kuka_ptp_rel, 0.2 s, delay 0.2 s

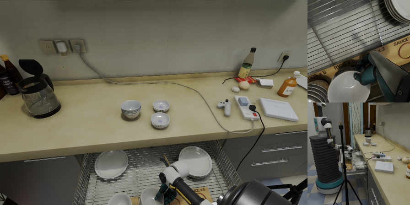R joints -9 19 86 37 -74 85, 292 -272 632, 3 81 -59, 3 -59 -81, 13, tips 15 32 124, 20 59 125, 4 59 125, -12 53 120, -27 57 109. Torso joints 373. Base. Head -38 37. Camera 70 -58 1487, 62 -49 -62, -61 -79 1

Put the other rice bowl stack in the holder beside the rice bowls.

PTP_REL {A1 -0.33, A2 -2.60, A3 1.52, A4 -6.13, A5 -1.12, A6 1.21}
GRIP(0.0)
